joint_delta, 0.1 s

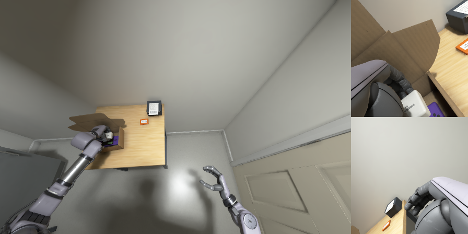R joints -38 19 125 98 -32 -2, 299 -123 191, 17 97 -17, 98 -17 0, 50, tips 15 14 124, 23 79 126, 5 80 125, -14 80 122, -35 80 109. L joints -17 45 102 20 -51 40, 414 522 123, 0 0 -100, -93 -37 0, 39, tips 15 -18 124, 23 -73 126, 5 -72 126, -13 -72 122, -32 -68 109. Torso joints 579. Base. Head 12 60. Camera 225 14 875, 49 10 -87, 21 -98 0

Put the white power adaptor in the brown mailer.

R500499500500500500499t500501500i500500500m500500500r500500500l500500500 L503497496492499500486t500483496i499508498m500505499r500503499l500500500 B500500500
